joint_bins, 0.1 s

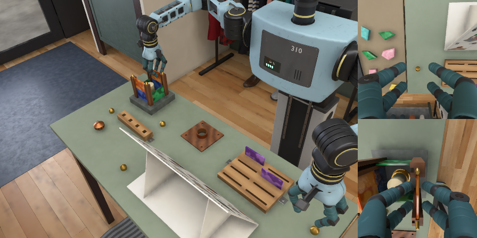R joints 86 120 -90 117 -90 86 -7, 260 -532 139, 0 0 -100, -100 -6 0, 14, tips 18 -15 131, 19 15 131, -19 15 130, -19 -14 131. L joints 99 63 -85 97 -84 103 -55, 476 323 252, 0 0 -100, 0 -100 0, 34, tips 19 25 131, 19 -25 131, -19 -25 131, -19 25 131. Torso joints 727. Base. Camera 903 434 895, -45 -59 -67, -74 67 -10

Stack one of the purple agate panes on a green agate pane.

129 128 134 129 131 134 129 33 128 127 128 128 128 128 128 128 129 128 128 128 128 128 128 128 128 128 128 77 128 128 128 128 128 128 128 128 128 128 128 128 128 128 128 128
